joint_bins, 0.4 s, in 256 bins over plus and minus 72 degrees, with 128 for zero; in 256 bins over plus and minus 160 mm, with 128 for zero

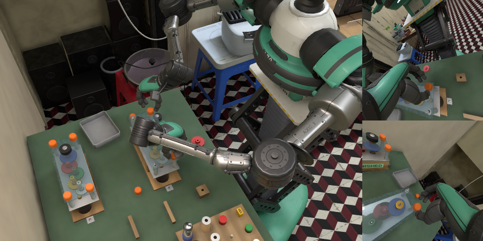R joints 61 42 -76 119 33 -115 120, 426 -166 164, 2 1 -100, 57 -82 0, 30, tips 15 24 125, 24 70 126, 6 70 125, -10 40 66, -22 39 59. L joints 76 23 -83 73 112 -93 -101, 428 37 165, -1 0 -100, 87 49 -1, 30, tips 15 -24 124, 24 -69 126, 6 -69 126, -10 -40 66, -21 -39 60. Torso joints 324. Base. Camera 664 627 1085, -26 -58 -77, -91 41 0

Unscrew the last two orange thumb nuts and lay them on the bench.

127 128 128 127 128 129 128 82 128 128 128 128 128 128 128 128 128 128 128 128 128 128 128 127 128 128 127 127 129 127 81 128 128 128 128 128 128 128 128 128 128 128 128 128 128 128 128 128 128 128
